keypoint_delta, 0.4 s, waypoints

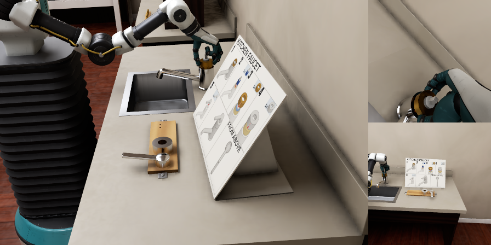R 61 502 1309, -1 100 1, 96 0 29, 43, tips 15 15 125, 24 73 125, 6 73 125, -9 40 61, -21 39 55. Base. Camera 608, -2 50 86, 100 4 0

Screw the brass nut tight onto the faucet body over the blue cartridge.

R499501500521500545478500452t502515498i499491498m500492498r500501496l500501497 B500500500
